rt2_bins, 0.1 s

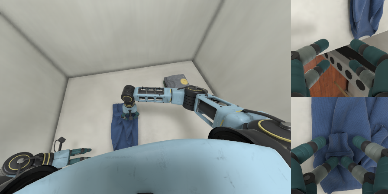R 349 47 850, -16 12 -98, 2 99 12, 38, tips 18 -27 131, 19 27 131, -19 10 131, -19 -9 131. L 165 291 900, 0 -62 -79, 1 -79 62, 30, tips 19 23 131, 19 -23 131, -19 -24 131, -19 24 131. Base. Camera 117 -11 1480, 49 -10 -87, -19 -98 0

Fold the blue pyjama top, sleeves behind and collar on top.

0 127 126 131 132 125 127 168 128 128 128 128 128 128 128 128 128 128 128 128 128 128 128 128 128 128 186 128 128 128 128 128 128 128 128 128 128 128 128 128 128 128
